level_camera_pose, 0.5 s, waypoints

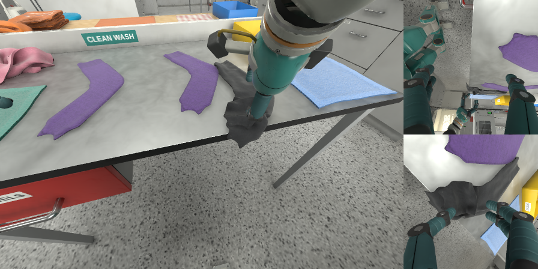R 103 161 241, 12 83 54, 18 -55 81, 55, tips 0 -37 145, 12 35 146, -12 35 146. L -297 132 107, 56 81 15, -26 0 97, 126, tips 0 75 145, 12 -74 147, -12 -74 147. Base. Head -15 50. Camera 1034, 0 77 64, 100 0 0
R526540310512583554518445581055t500500500i500500500m500500500 L426533277556581515474500597126t500500500i500500500m500500500 B500500500 E500500

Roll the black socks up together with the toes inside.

R526539310513581557518442579055
